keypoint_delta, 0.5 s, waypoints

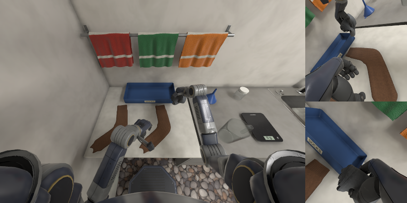R 185 573 471, -1 100 3, -21 -3 98, 20, tips 15 28 125, 21 63 126, 4 63 125, -13 58 121, -28 59 110. L -40 584 222, 0 100 0, -50 0 -87, 46, tips 15 -16 124, 21 -77 125, 4 -77 125, -12 -78 122, -28 -80 109. Base. Head 0 52. Camera 985, 0 79 62, 100 0 0

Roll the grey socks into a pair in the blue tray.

R500500500498500505500500496t500502500i500499500m500499499r500500500l500500500 L499500500499500496503500504t500500500i500500500m500500499r500500500l501501499 B512517500
